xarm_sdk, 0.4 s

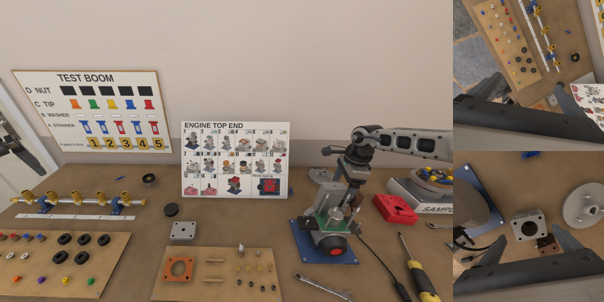R 491 -478 95, 0 0 -100, 93 -37 0, 94. L 410 361 312, 27 11 -96, 66 -74 10, 110. Base. Camera 128 -14 539, 82 -13 -55, -16 -99 0
right.set_servo_cartesian([491.1, -477.8, 95.2, 179.8, 0.2, 68.2])
right.set_gripper_position(726)
left.set_servo_cartesian([410.1, 361.5, 311.5, 173.8, -16.1, 43.2])
left.set_gripper_position(850)
base.move(0.0, 0.0, 0.0)

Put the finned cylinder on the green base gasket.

right.set_servo_cartesian([491.7, -479.8, 76.0, 179.9, -0.3, 68.2])
left.set_servo_cartesian([410.0, 361.4, 311.6, 173.8, -16.1, 43.2])
base.move(-0.2, 0.0, 0.0)
